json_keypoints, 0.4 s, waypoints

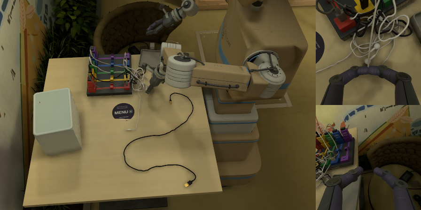R 419 -275 100, 83 5 -55, -11 -96 -24, 22, tips 0 -20 146, 0 19 147. L 424 34 19, 33 -17 -93, -47 -88 0, 0, tips 0 6 129, 0 -4 130. Base. Camera 429 899 1124, -3 -57 -82, -100 4 1
{"right": {"points": [318.8, -280.8, 166.8, 420.8, -254.9, 105.4, 416.3, -295.8, 95.2], "thumb": [0.0, -19.7, 146.4], "index": [0.0, 19.4, 146.8]}, "left": {"points": [384.5, 54.4, 130.4, 419.3, 24.9, 19.0, 428.7, 42.5, 19.0], "thumb": [0.0, 5.7, 129.2], "index": [0.0, -3.9, 130.0]}, "base": [0.0, 0.0, 0.000]}

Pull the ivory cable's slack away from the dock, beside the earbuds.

{"right": {"points": [318.7, -280.1, 166.8, 420.7, -254.2, 105.4, 416.1, -295.2, 95.2], "thumb": [0.0, -20.3, 146.4], "index": [0.0, 19.8, 146.5]}, "left": {"points": [384.2, 54.3, 130.5, 413.7, 14.2, 19.1, 434.2, 53.2, 19.2], "thumb": [0.0, 21.9, 130.6], "index": [0.0, -21.1, 130.2]}}
